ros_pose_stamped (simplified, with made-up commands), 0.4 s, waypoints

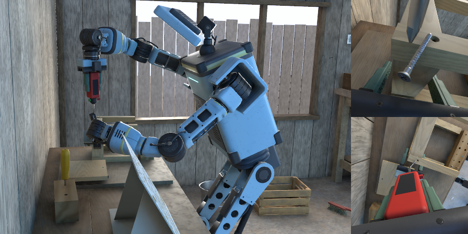R 586 7 1144, -2 -2 -100, -87 -49 2, 42. L 568 -33 895, -3 -87 -49, -100 5 -2, 66. Base. Camera 626 1808 1405, -21 -96 -21, -98 21 2
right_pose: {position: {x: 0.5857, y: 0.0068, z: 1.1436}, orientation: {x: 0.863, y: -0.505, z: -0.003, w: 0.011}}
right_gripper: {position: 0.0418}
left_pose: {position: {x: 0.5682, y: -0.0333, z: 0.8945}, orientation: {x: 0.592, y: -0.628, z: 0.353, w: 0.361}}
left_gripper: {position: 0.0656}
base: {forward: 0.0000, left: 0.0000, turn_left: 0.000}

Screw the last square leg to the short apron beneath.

right_pose: {position: {x: 0.5902, y: 0.0113, z: 1.1339}, orientation: {x: 0.863, y: -0.505, z: -0.001, w: 0.011}}
right_gripper: {position: 0.0296}
left_pose: {position: {x: 0.5680, y: -0.0334, z: 0.8947}, orientation: {x: 0.592, y: -0.628, z: 0.354, w: 0.361}}
base: {forward: -0.0001, left: 0.0000, turn_left: 0.000}
